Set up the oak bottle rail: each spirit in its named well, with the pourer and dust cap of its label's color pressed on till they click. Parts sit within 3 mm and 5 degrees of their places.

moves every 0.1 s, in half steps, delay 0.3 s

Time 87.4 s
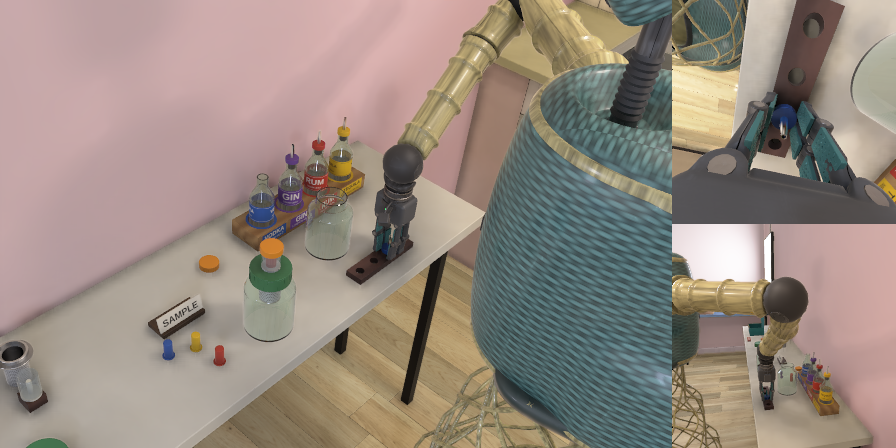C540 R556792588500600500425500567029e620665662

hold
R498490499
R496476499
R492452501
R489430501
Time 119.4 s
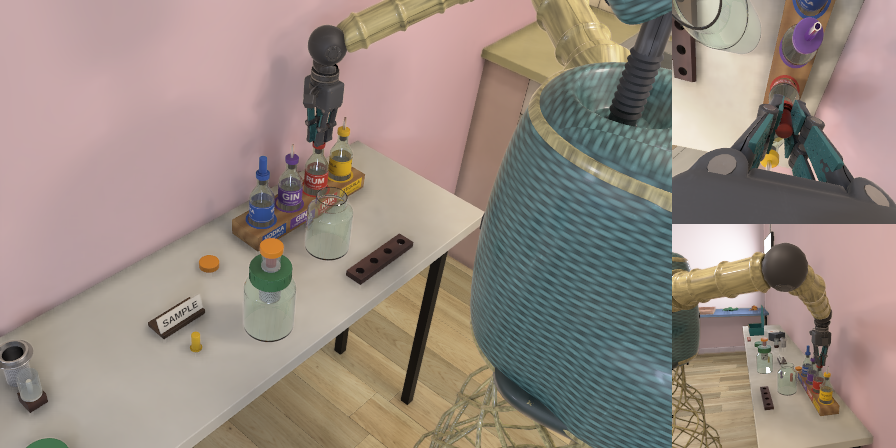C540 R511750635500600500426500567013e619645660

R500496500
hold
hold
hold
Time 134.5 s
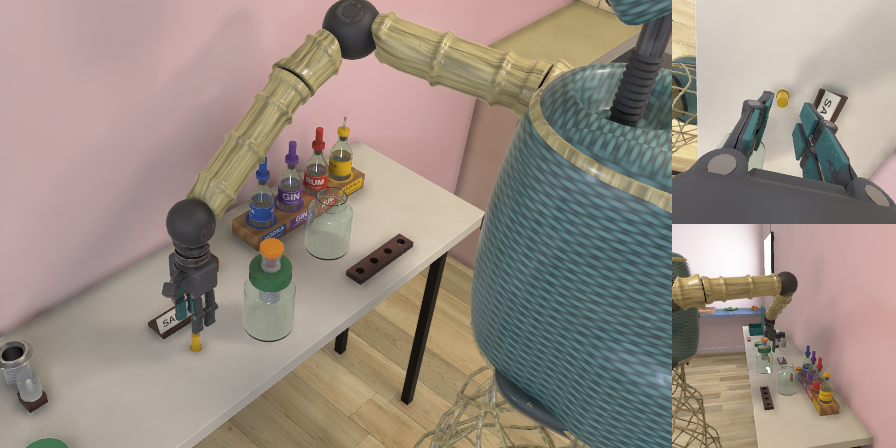C540 R455779510500600501425500567037e520661590

hold
hold
hold
hold
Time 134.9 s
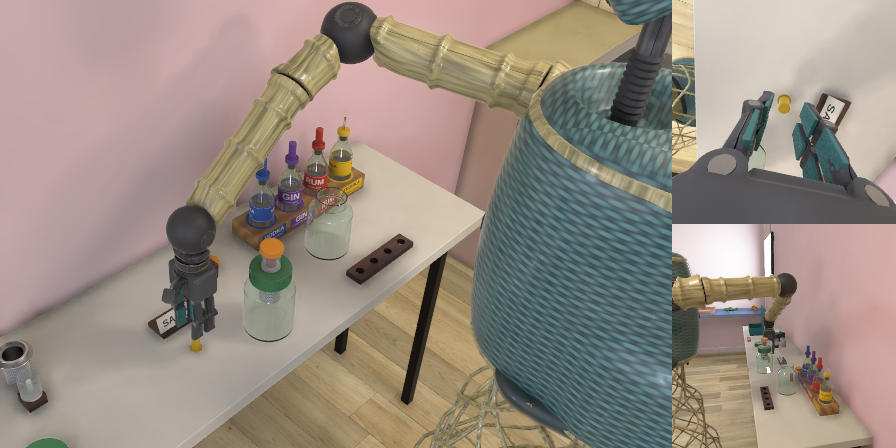C540 R455781509500600500426500567037e520663589

R500498503
hold
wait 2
R500514500
R502528501
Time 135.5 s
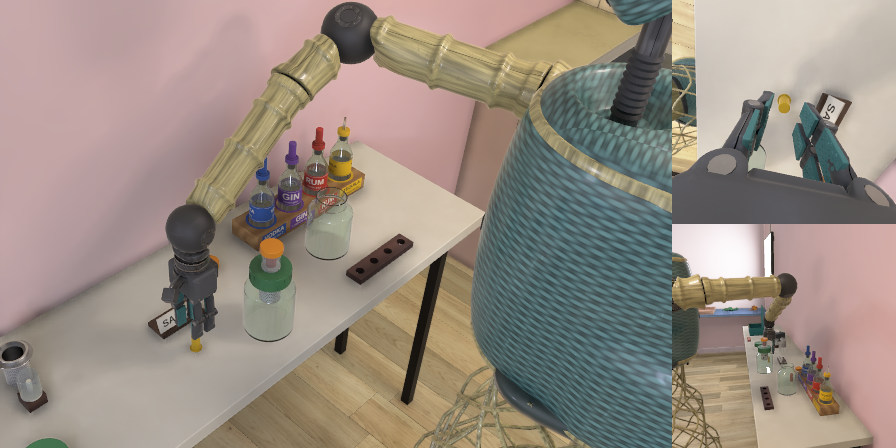C540 R455781509500600500426500567037e520663590

R502540501
R499544502
R498542499
R500532500
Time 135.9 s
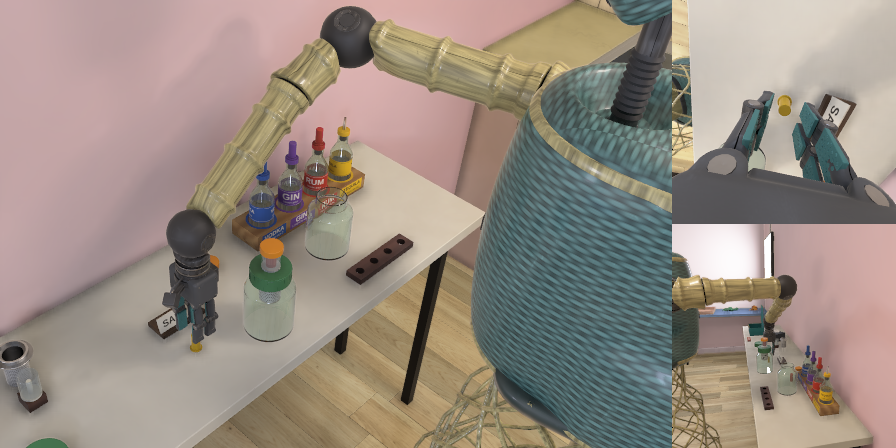C540 R455785509501600500426500567037e520665589

R500520500
R500512500500502500463
R500506500
hold
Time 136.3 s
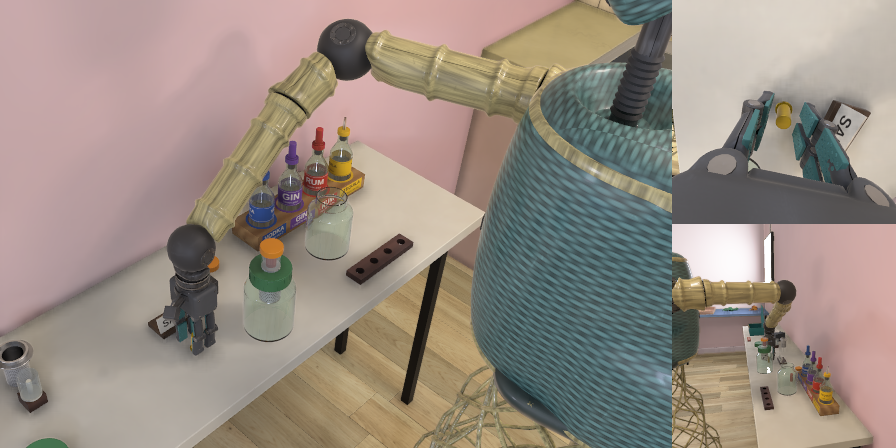C540 R455793509501600500425501567037e519671588

R500500500
hold
hold
hold
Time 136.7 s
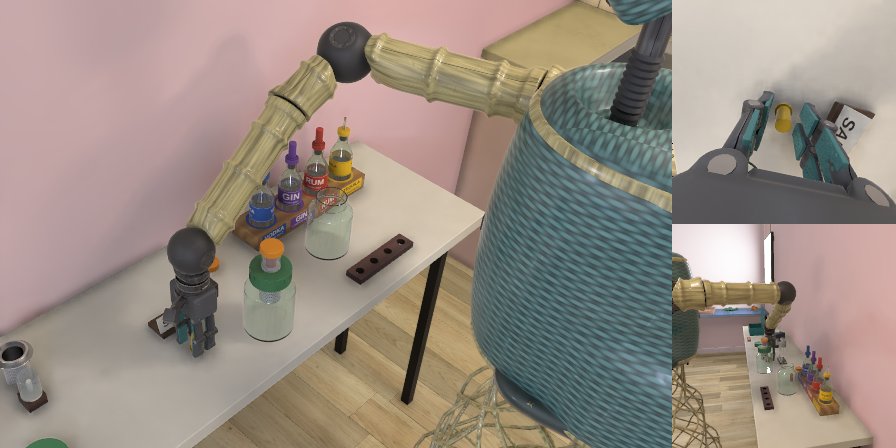C540 R455794509501600500426501567037e519672587

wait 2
R500488500
R502474501
R503452505
R506432508
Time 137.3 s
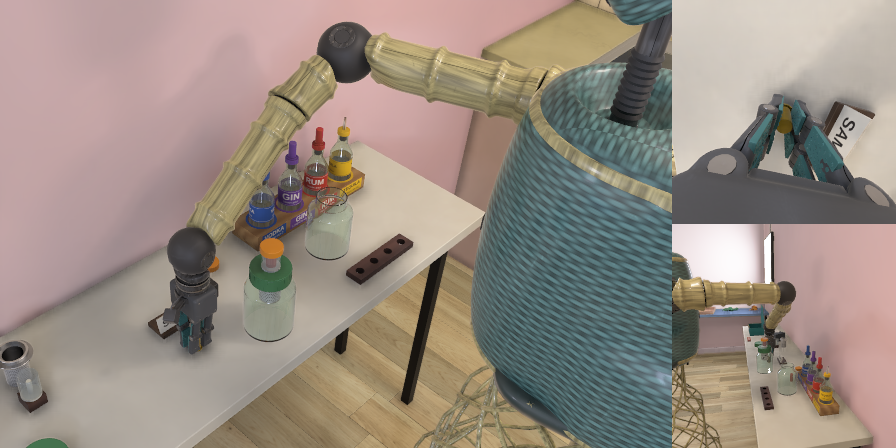C540 R455794509501600500426501567013e519672587

R510412516
R513402527500498500500
R519402543
R525408553
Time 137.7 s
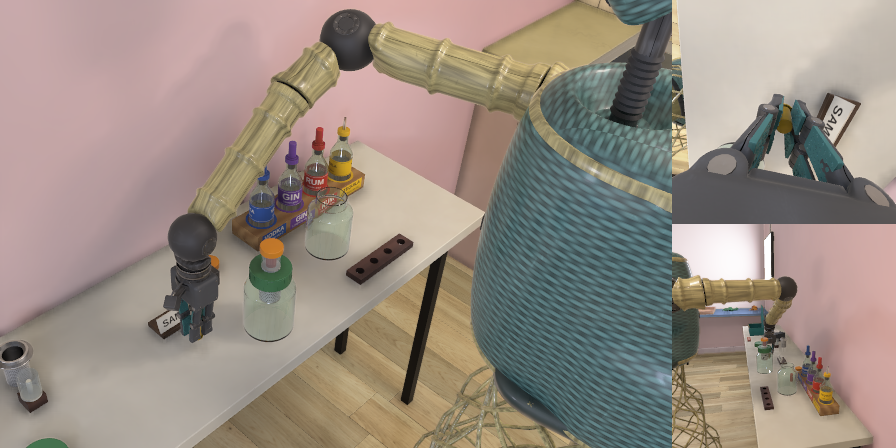C540 R455785511500600500426500567013e520665590

R530416563
R534424571
R537434580
R540444585
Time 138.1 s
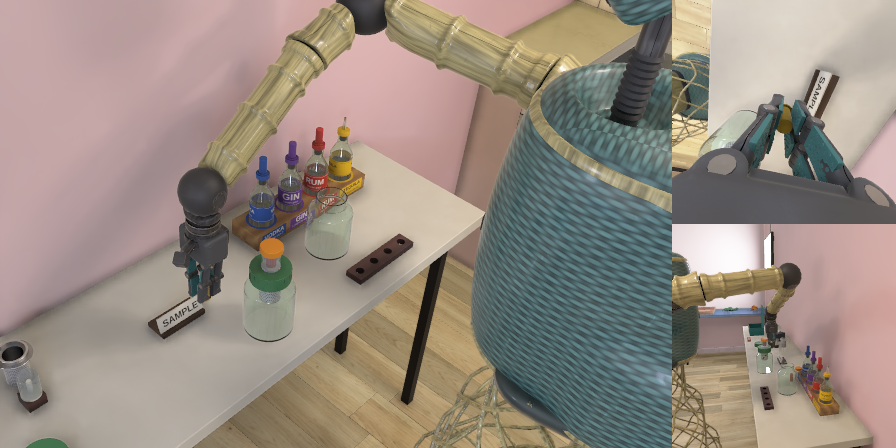C540 R459764519499600500425500567013e528650601

R544460590
R545474595
R545482597
R545484597
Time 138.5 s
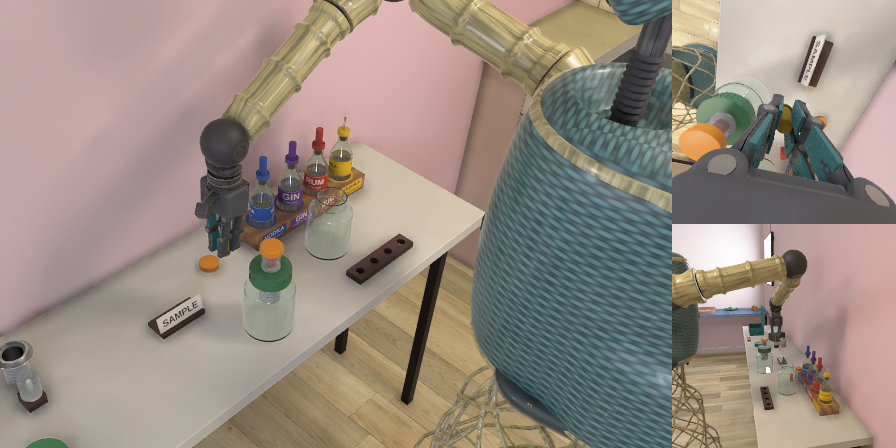C540 R468749535500600500425500567013e541639615

R547484599e580492564
R548484597e584494562
R548486597e585496558
R547486596e585496552
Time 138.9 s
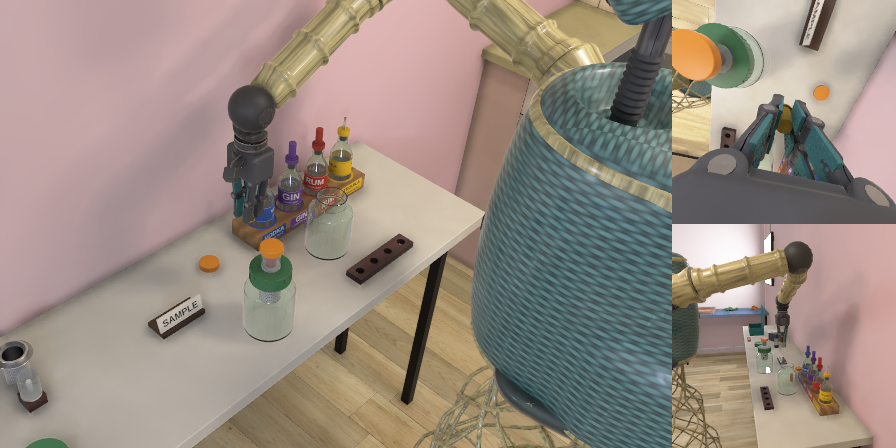C540 R477745553500600499425500567013e558635630

R545486597e586498548
R544484596503500500500e587498543
R547484596
R547486596
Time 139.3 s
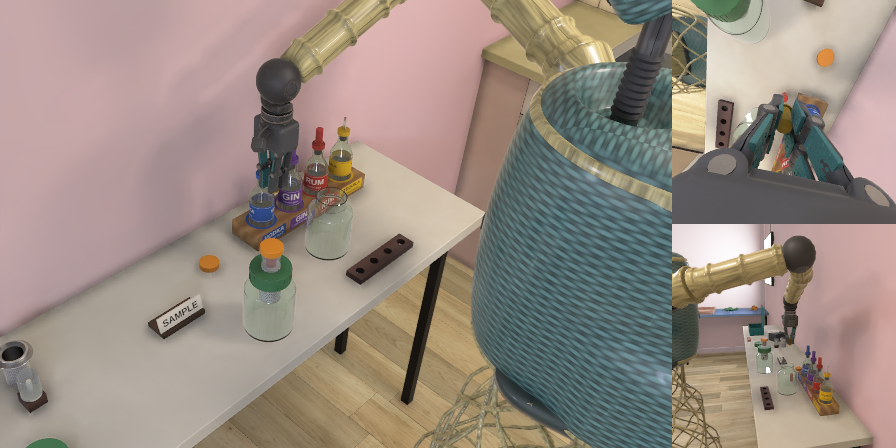C540 R489741577500600499426501567013e577634643

R547486596
R547486596
R547488596
R545488597
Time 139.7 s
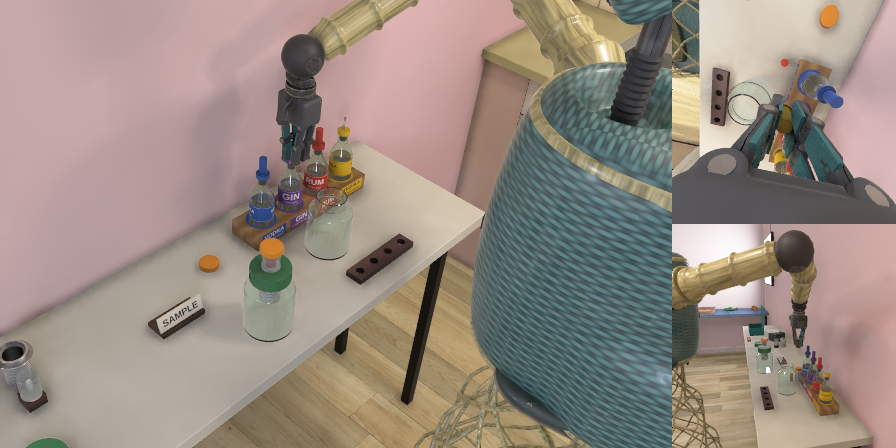C540 R499738599500600500425500567013e597634652

R547492599e585520521
R547494596
R545498595
R545500595
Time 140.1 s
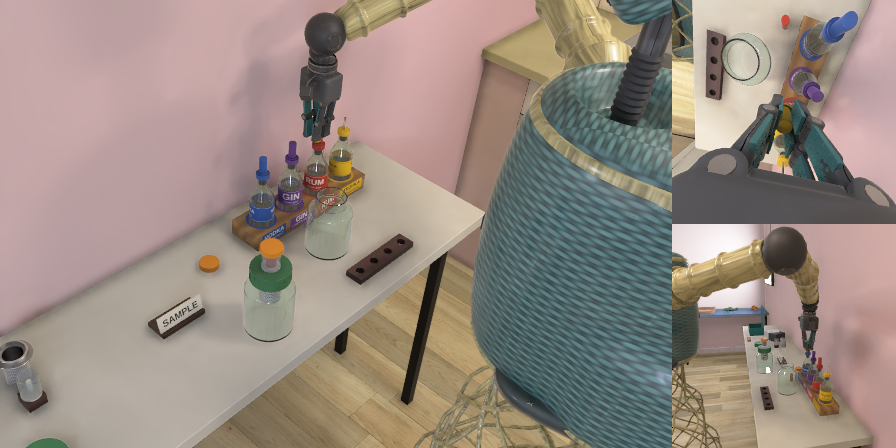C540 R510735620500600500425500567013e616636657

R540508582
R533512568
R523512547
R512512526
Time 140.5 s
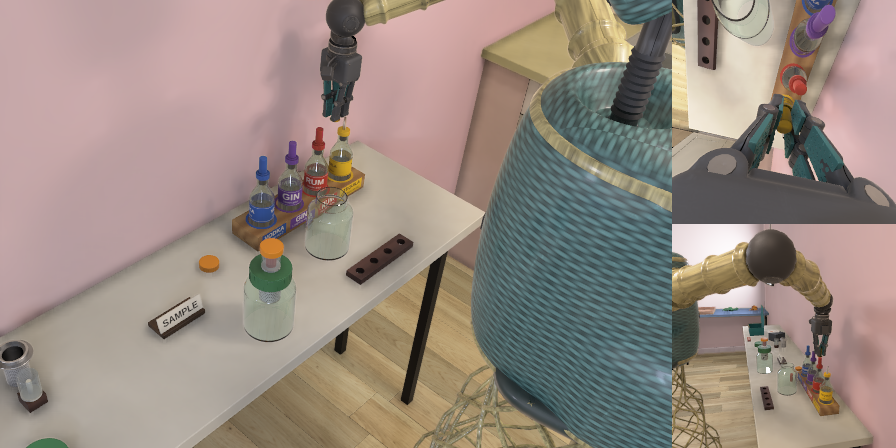C540 R520735641500600499425500567013e633641660

R505508510
R502506501
hold
hold
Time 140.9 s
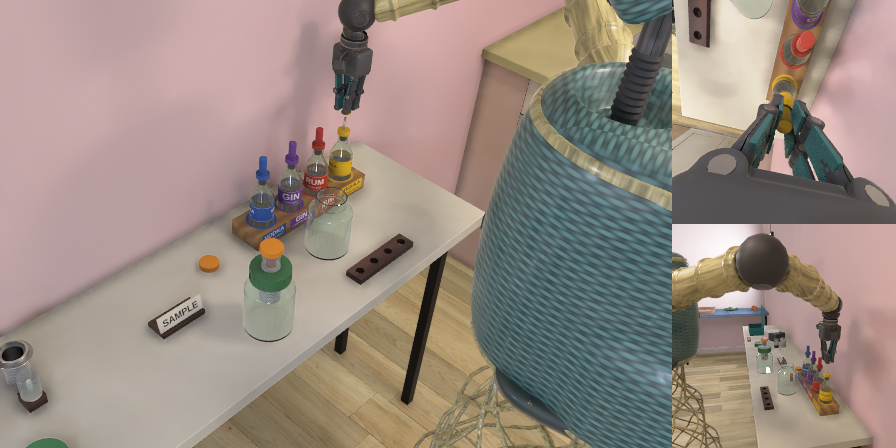C540 R526737652500600499425500567013e640643661

hold
hold
hold
R498498496
hold
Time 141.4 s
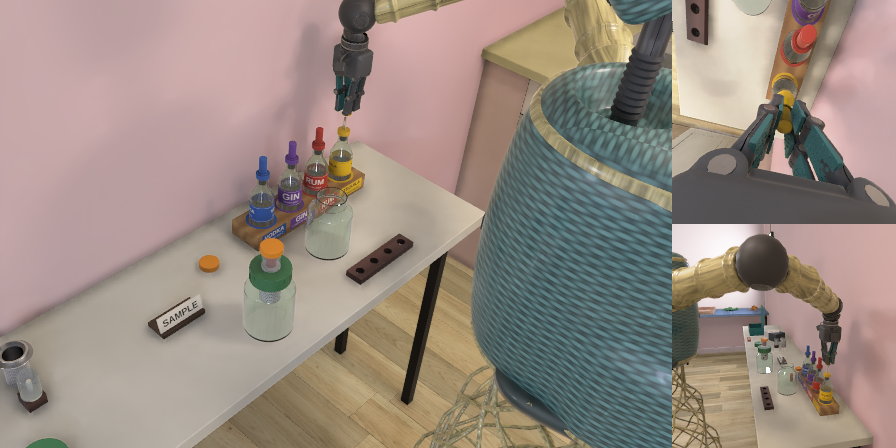C540 R526738653500600500425500567013e640644661

hold
hold
R500506497
R498512496
R497522497
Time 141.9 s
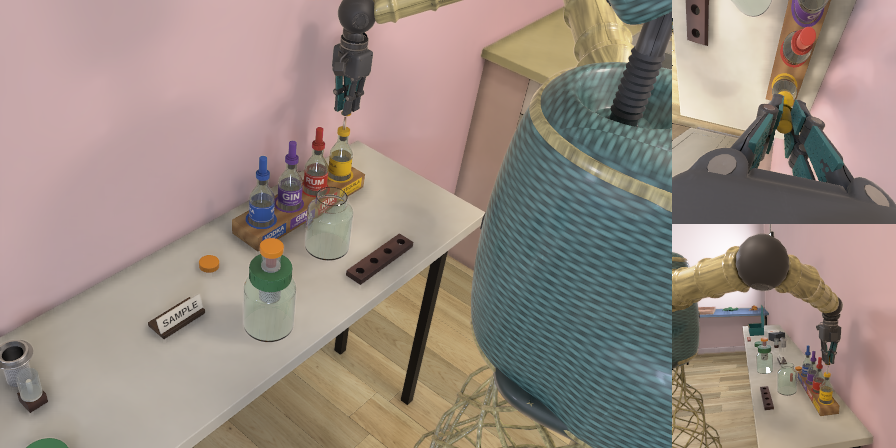C540 R526738652500600500425500567013e640644661

R498528499
R500534497
R500536497
R500536497e495516503
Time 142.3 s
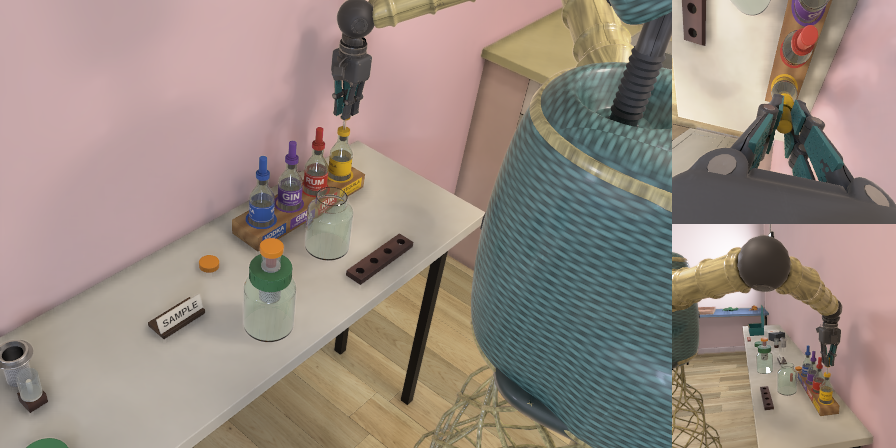C540 R526742652500600500425500567013e639644661

R501536498e495518503
R500534500
R501542498
R501548498
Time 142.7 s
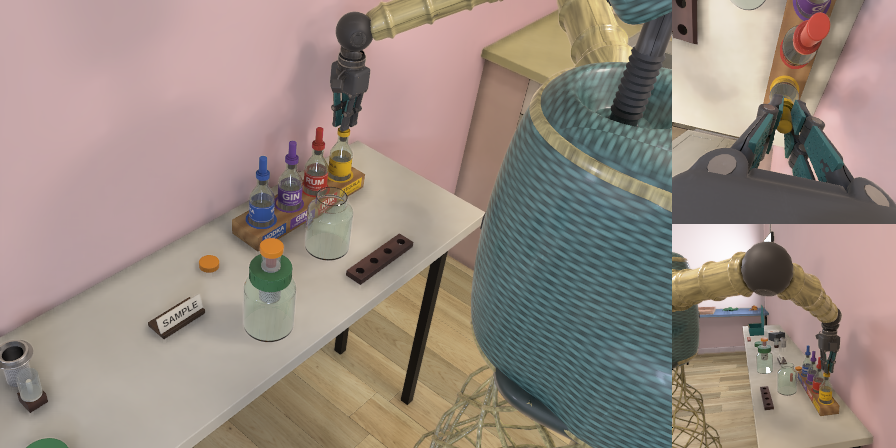C540 R526749652500600500425500567013e637647661

R501552498
hold
hold
R501534498
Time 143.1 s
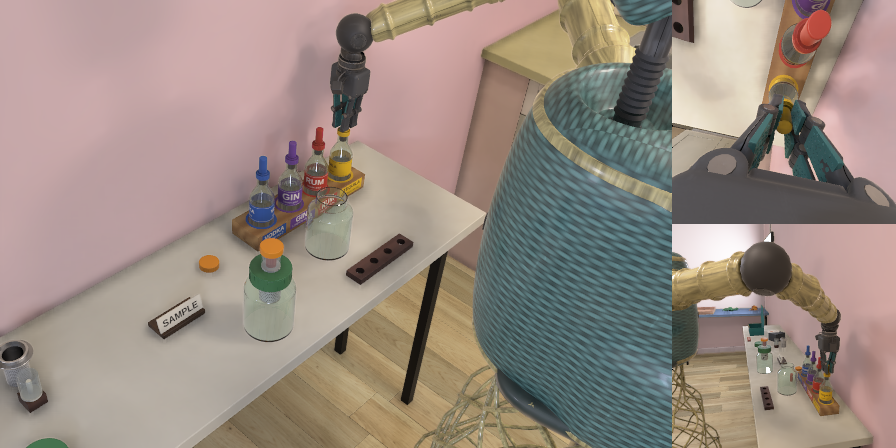C540 R526750652500600501425499567014e636647662

R501516498
R501500498
R501484498
R500476497
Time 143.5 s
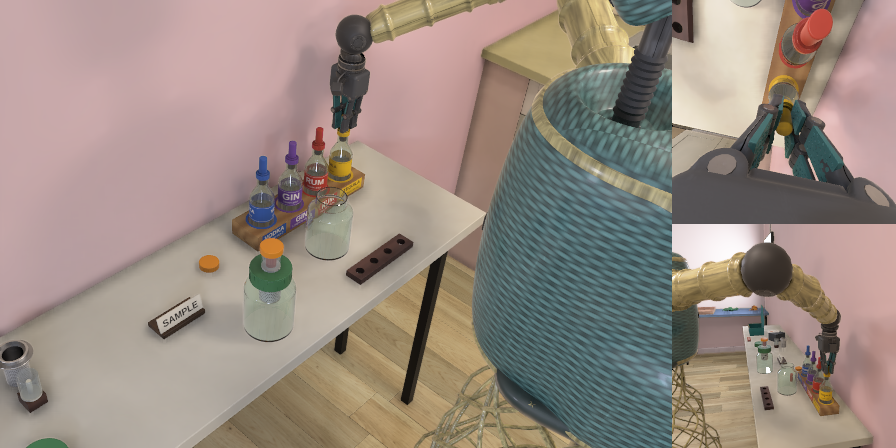C540 R526750652500600501425499567014e636648662

R501476496
hold
R500494497
R498494499
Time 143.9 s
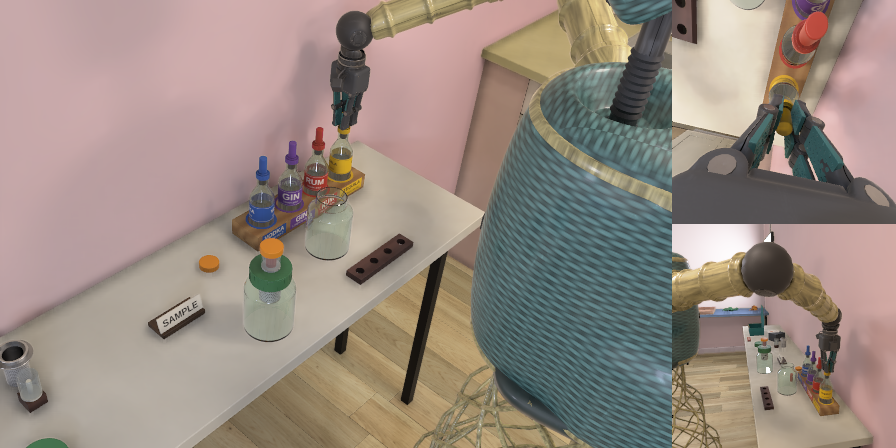C540 R526748652500600500425500567013e637647661

hold
hold
hold
R500510497
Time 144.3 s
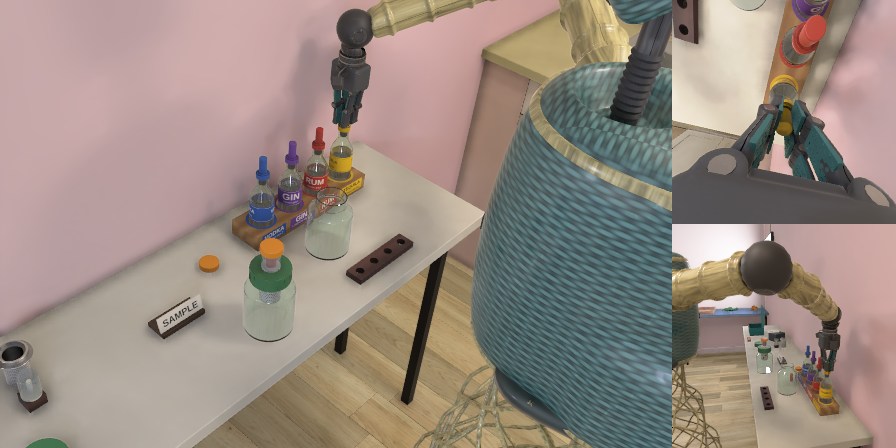C540 R526747652500600500425500567013e638646661

R501522498
R501520498
R500512497500502500524
hold
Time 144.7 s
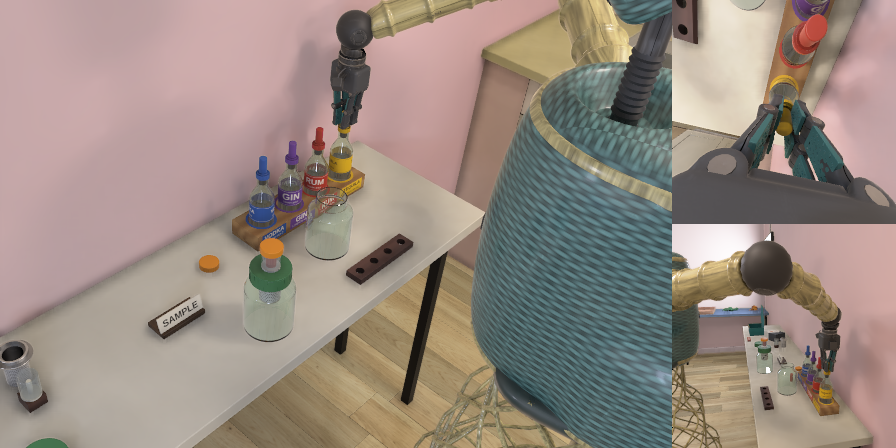C540 R526749652500600500425500567013e637646661

hold
R500498500
R500494500
R501484498
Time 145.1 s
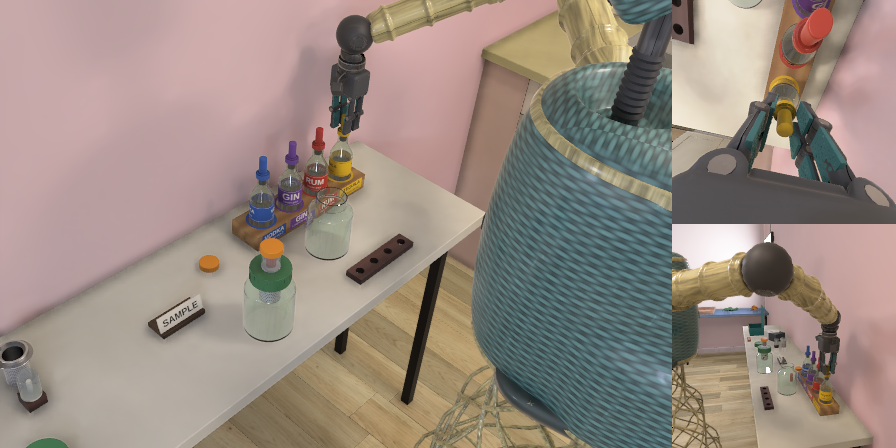C540 R526751652500600501426500567027e637647661

R501474496500498500540
R502452494500498500540
R507434492500500500538
R524434478
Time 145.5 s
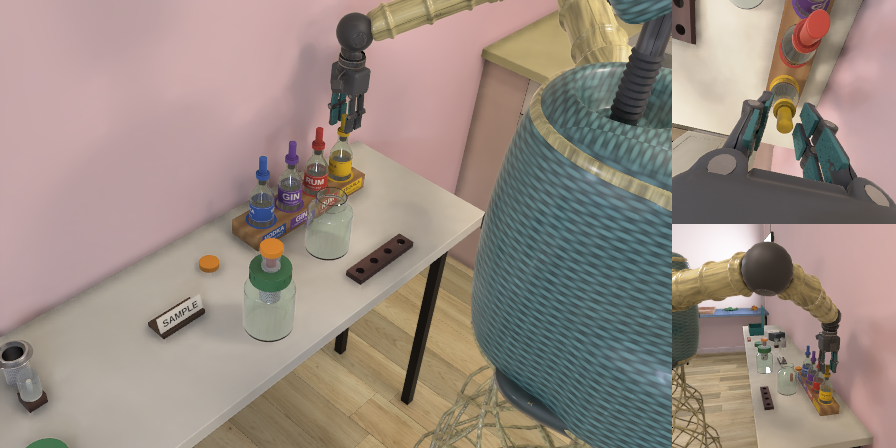C540 R526749652500600500426500567038e637647661

R544442461e555498497
R561452444
R571462437
R568470440
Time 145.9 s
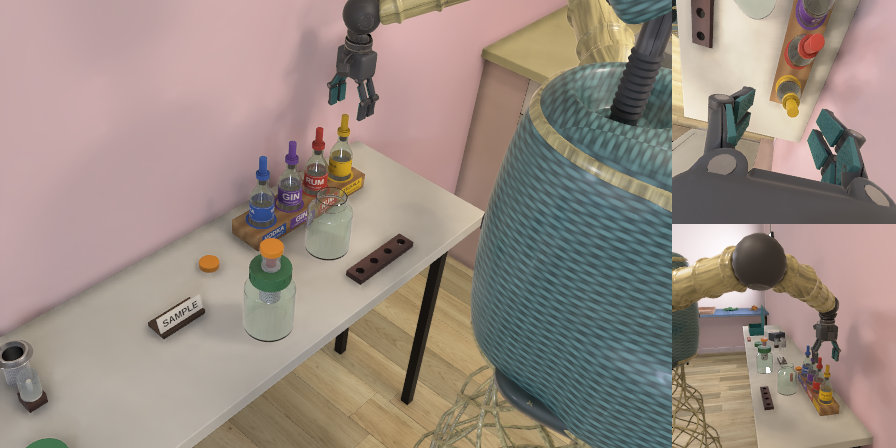C540 R530736649500600500426499567080e643643661

R557476449
R540484463
R522490477
R509496489
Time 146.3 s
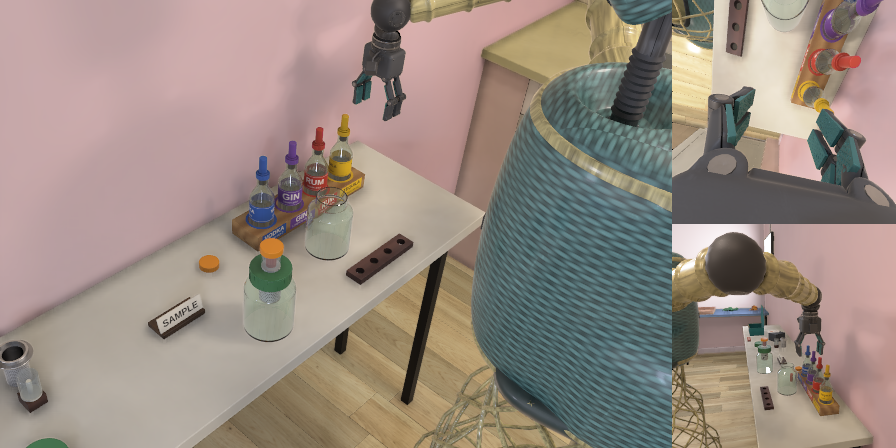C540 R544728636499600501426499567080e658645659

hold
hold
hold
hold
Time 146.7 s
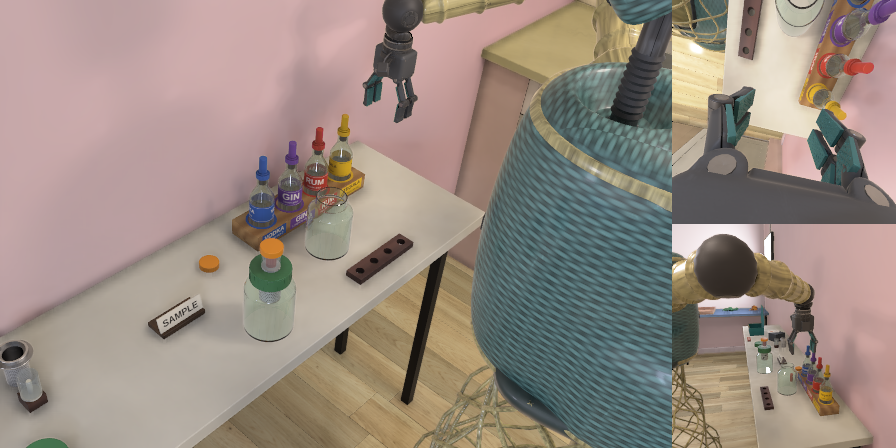C540 R548726632499600500426499567080e663647659

hold
hold
hold
hold
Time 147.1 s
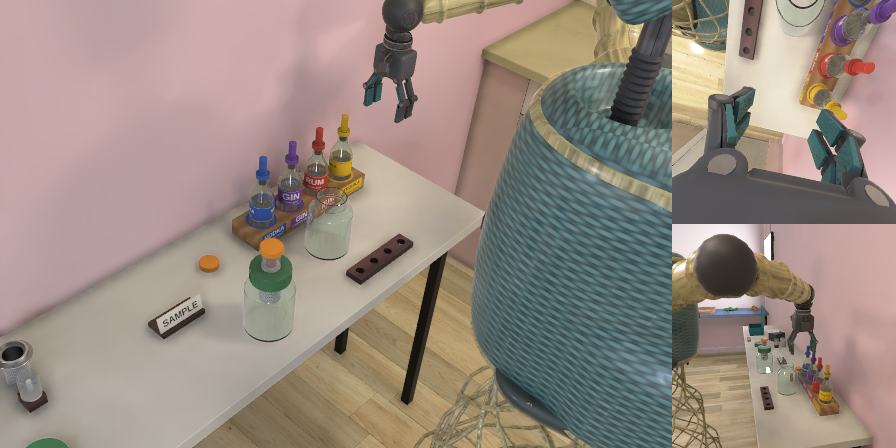C540 R548726632500600500426500567080e663647659

hold
hold
hold
hold
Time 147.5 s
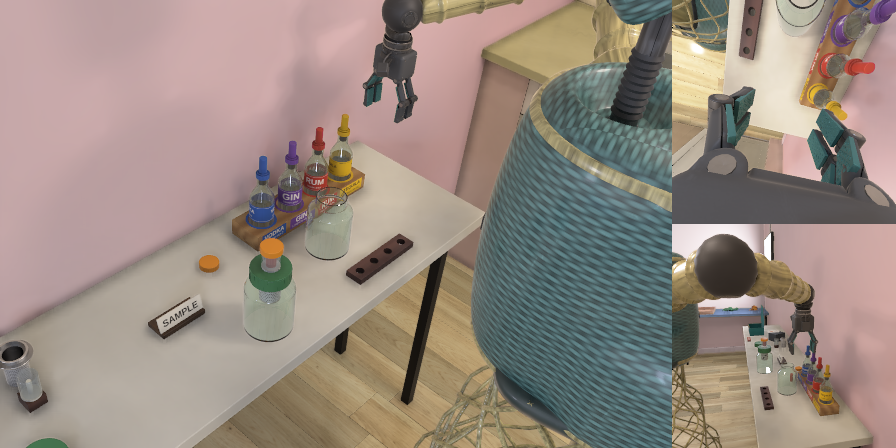C540 R548726632500600500426500567080e663647659

done
